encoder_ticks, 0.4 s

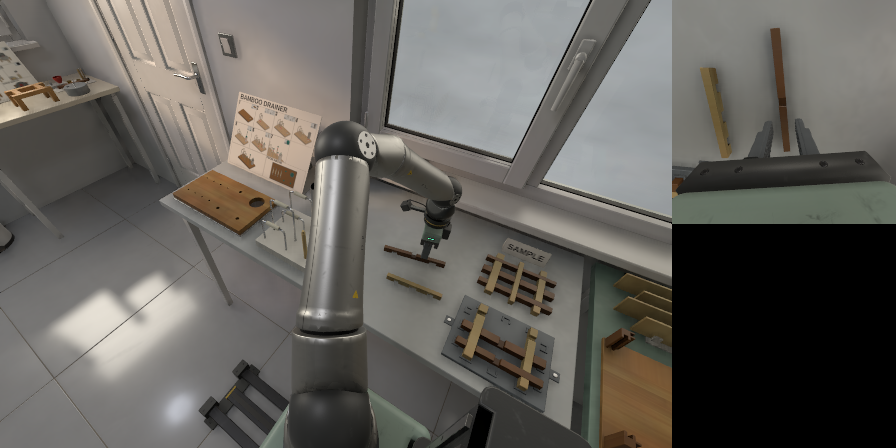R joints 56 52 -46 96 46 52 48, 63 -549 50, 0 0 -100, 20 -98 0, 31. Torso joints 515. Base. Camera -23 81 729, 39 -60 -70, -84 -54 0
2689,2644,1530,3143,2568,2639,2594,31,515,0,0,2048

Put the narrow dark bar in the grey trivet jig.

2692,2647,1535,3145,2572,2632,2589,31,515,0,0,2048
